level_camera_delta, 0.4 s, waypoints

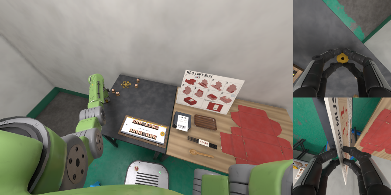R 657 423 -215, 34 93 -15, 0 16 99, 0, tips 18 -7 146, 18 7 146, -18 7 146, -18 -6 146. L -335 787 517, 0 100 1, -43 -1 90, 1, tips 20 9 145, 18 -8 145, -18 -4 144, -18 7 145. Base. Head 8 55. Camera 1671, 0 82 57, 100 0 0

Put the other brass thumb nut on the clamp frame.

R500499499499500500501t500525484i499465477m500465477r499537471 L592486437499500500499t499500500i500501500m500497501r500500500 B500500500
